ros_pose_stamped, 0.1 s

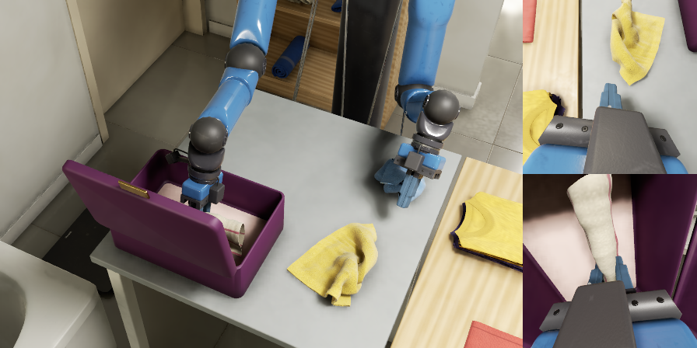R 733 -35 69, 32 1 -95, 94 5 32, 22. L 465 339 89, 64 -1 -77, -14 -98 -11, 0. Base. Camera 1448 541 1225, -58 -34 -74, -50 87 0
right_pose: {position: {x: 0.7330, y: -0.0346, z: 0.0692}, orientation: {x: 0.679, y: 0.716, z: 0.118, w: 0.114}}
right_gripper: {position: 0.0219}
left_pose: {position: {x: 0.4649, y: 0.3390, z: 0.0886}, orientation: {x: -0.936, y: 0.084, z: -0.341, w: 0.027}}
left_gripper: {position: 0.0000}
base: {forward: 0.0000, left: 0.0000, turn_left: 0.000}

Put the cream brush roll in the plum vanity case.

right_pose: {position: {x: 0.7352, y: -0.0355, z: 0.0618}, orientation: {x: 0.679, y: 0.715, z: 0.119, w: 0.115}}
right_gripper: {position: 0.0178}
left_gripper: {position: 0.0001}
base: {forward: 0.0002, left: 0.0000, turn_left: 0.000}
